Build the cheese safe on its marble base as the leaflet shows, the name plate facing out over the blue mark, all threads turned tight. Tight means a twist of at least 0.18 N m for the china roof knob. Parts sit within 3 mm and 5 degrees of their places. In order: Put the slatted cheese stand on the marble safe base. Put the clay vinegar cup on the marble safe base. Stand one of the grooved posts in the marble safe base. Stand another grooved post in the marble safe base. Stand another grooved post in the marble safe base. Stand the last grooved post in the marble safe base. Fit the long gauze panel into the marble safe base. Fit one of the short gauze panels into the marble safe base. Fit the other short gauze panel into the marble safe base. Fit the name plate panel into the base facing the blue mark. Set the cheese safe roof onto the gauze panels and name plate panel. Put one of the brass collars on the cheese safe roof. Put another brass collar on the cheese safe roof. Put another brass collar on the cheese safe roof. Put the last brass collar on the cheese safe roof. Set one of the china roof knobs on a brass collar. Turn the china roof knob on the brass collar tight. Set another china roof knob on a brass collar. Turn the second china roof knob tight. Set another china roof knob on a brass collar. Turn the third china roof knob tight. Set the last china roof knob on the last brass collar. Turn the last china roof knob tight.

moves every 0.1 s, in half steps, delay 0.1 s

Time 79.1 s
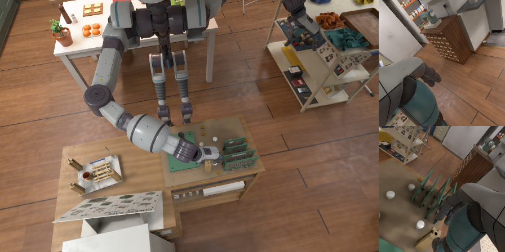C559 R517766360501600500598499519038t521529653i534587654m509587655e395693406 L648703496500600500404500528119t522514652i530370654m506370654e592645617

R499536498
R499532498
R500526500e504510500
R500514500
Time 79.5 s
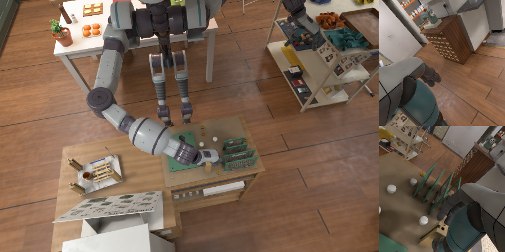C559 R517773360500600499598500519038t521529653i534587654m509587655e396698407 L647703496500600500404500528119t522514652i530370654m506370654e592645616

hold
hold
Rt500503500i500499500m500497499
Rt500506500i500496500m500494499
Rm500495500
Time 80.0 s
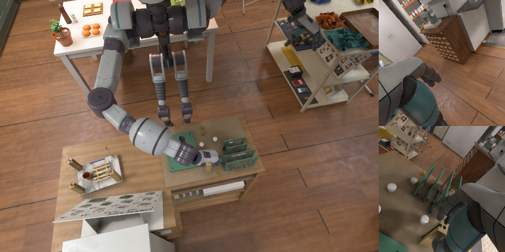C559 R517774360500600499598500519037t522529653i534587654m509587655e396698406 L648703496500600500404500528119t522514652i530370654m506370654e592645616

Rt500505500i500496500m500496500
Rt500504500i500496500m500496500
Ri500496500m500495500
Rt500501500i500496500m500499500
